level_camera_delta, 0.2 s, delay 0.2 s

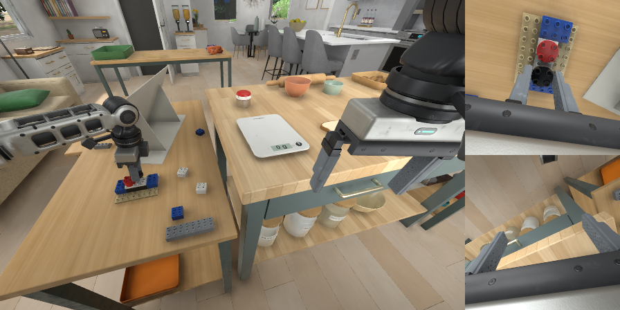R 187 194 161, 0 100 0, -100 0 3, 110. L -305 389 367, -17 98 -5, -25 0 97, 31. Base. Camera 462, 0 65 76, 100 0 0

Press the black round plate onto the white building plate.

L498517501500501500469 B500500500
